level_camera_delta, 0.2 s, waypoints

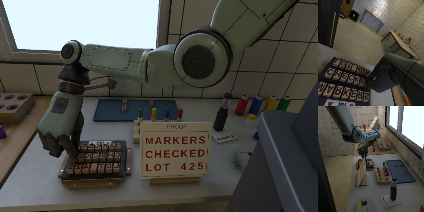R -209 411 379, -1 100 0, -20 -1 -98, 0, tips 17 46 149, 23 60 150, 8 52 89, -14 49 80. Base. Camera 470, 4 54 84, 100 -8 0

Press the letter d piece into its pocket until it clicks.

R501492500501502499500t502503499i499502500m500500500r500500500 B500500499
